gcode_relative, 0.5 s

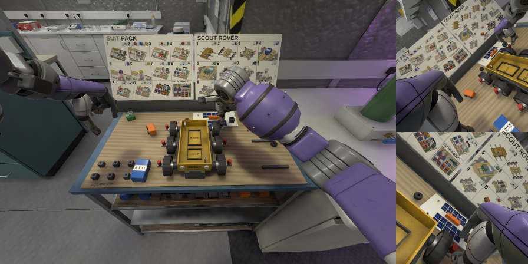R 618 -95 956, 1 -14 -99, 100 3 0, 17, tips 15 24 125, 15 69 125, 6 44 74, -10 40 66. L 450 240 1081, 0 0 -100, -97 26 0, 33, tips 15 -14 125, 15 -79 125, 6 -44 74, -10 -40 66. Base. Head 0 45. Camera 165 0 1323, 71 0 -70, 0 -100 0

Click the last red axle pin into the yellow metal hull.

T1 G91 G1 X-0.8 Y-1.6 Z-18.7 A-1.3 B-0.1 C-0.3 S17.2
T2 G91 G1 X0.0 Y0.0 Z0.0 A0.0 B0.0 C0.0 S33.1
